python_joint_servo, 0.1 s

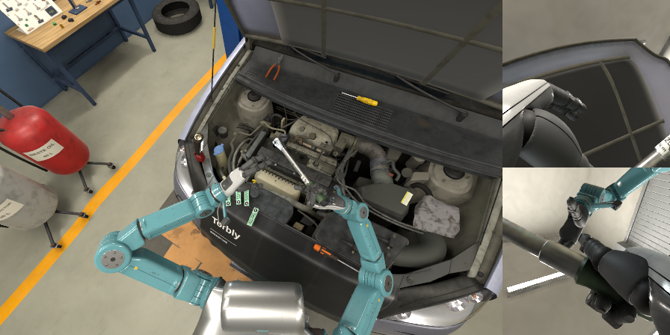R joints 84 20 -41 90 -6 40 -30, 519 -1 1350, 29 43 85, -75 65 -7, 0, tips 66 96 78, 21 34 72, 5 33 59. L joints 21 131 16 129 139 27 8, 486 155 1328, 69 -66 -31, -34 9 -94, 96, tips 15 12 123, 21 -106 124, 4 -106 125. Torso joints 205. Base. Camera 176 8 2006, 41 25 -88, 41 -91 -7
right.servo_j([1.464, 0.347, -0.714, 1.579, -0.110, 0.692, -0.517])
right.gripper.move(0.000)
right.move_thumb(0.066, 0.096, 0.078)
right.move_index(0.021, 0.034, 0.072)
right.move_middle(0.005, 0.033, 0.059)
left.servo_j([0.374, 2.292, 0.276, 2.259, 2.424, 0.469, 0.132])
left.gripper.move(0.096)
left.move_thumb(0.015, 0.012, 0.123)
left.move_index(0.021, -0.106, 0.124)
left.move_middle(0.004, -0.106, 0.125)
torso.move(0.205)
base.move(0.000, 0.000, 0.000)

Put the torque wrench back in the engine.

right.servo_j([1.461, 0.335, -0.707, 1.570, -0.110, 0.703, -0.532])
right.move_thumb(0.064, 0.096, 0.080)
right.move_index(0.021, 0.034, 0.065)
right.move_middle(0.005, 0.038, 0.055)
left.servo_j([0.354, 2.302, 0.290, 2.260, 2.444, 0.464, 0.141])
left.move_index(0.022, -0.105, 0.124)
base.move(0.000, 0.000, 0.001)
